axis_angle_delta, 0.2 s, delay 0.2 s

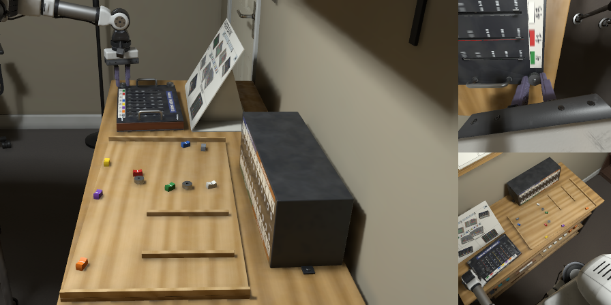R 527 463 851, 0 1 -100, -92 -38 0, 23. Base. Camera 874 -1287 1462, 2 89 -45, 100 0 5

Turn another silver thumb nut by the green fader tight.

position: 0.1 -0.3 0.1; rotation: -0.01 0.01 -1.00 52.5; gripper: 0.0
base: 0.0 0.0 0.0
